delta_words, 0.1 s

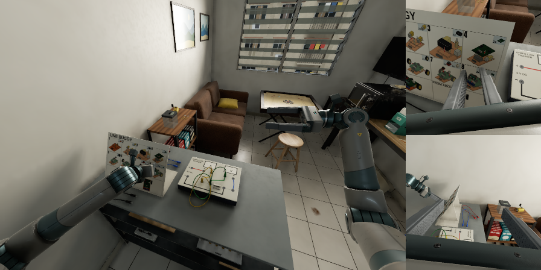R 279 295 536, -92 16 36, 37 -2 93, 128. L -269 566 512, 1 61 79, 99 -9 6, 28. Base. Camera 767, 0 59 81, 100 0 0

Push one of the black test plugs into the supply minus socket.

R right 0 tipaway 0 L left 16 down 11 near 5 tipnear 6 ccw 3 tipright 9 B500500500
